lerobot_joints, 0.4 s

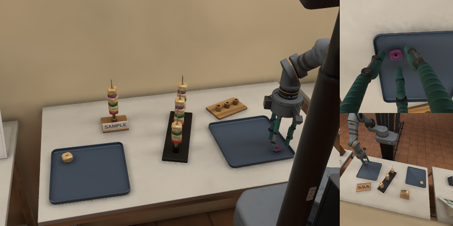R joints 91 -97 46 88 -15 55 -50, 476 -120 44, -1 0 -100, -66 75 1, 53. Torso joints 775. Base. Camera -481 524 939, 79 -20 -58, -23 -97 2
{"j1.pos": 91.4, "j2.pos": -96.5, "j3.pos": 46.2, "j4.pos": 87.5, "j5.pos": -14.6, "j6.pos": 54.7, "j7.pos": -50.5, "grip.pos": 41, "t1.pos": 774.7, "forward.pos": 0.0, "left.pos": 0.0, "turn_left.pos": 0.0}

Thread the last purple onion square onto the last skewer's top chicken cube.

{"j1.pos": 91.6, "j2.pos": -96.8, "j3.pos": 46.4, "j4.pos": 87.7, "j5.pos": -14.6, "j6.pos": 54.0, "j7.pos": -49.8, "grip.pos": 41, "t1.pos": 774.7, "forward.pos": -0.1, "left.pos": 0.0, "turn_left.pos": 0.0}
